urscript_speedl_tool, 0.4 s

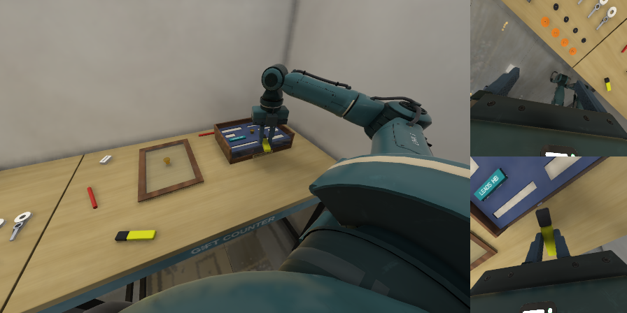R 110 316 478, 0 100 0, 100 1 5, 22. L -594 150 -51, 0 100 0, 63 0 77, 110. Base. Head -38 39. Camera 436, 0 64 77, 100 0 0

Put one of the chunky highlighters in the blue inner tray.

speedl(in_tool([0.136, 0.070, -0.016, -0.01, 0.01, 1.78]), a=5) # right
rq_move(222) # right
speedl(in_tool([0.000, 0.000, 0.000, 0.00, 0.00, 0.00]), a=5) # left
rq_move(0) # left
set_base([0.000, 0.000, 0.000])
set_head([0.00, 0.00])
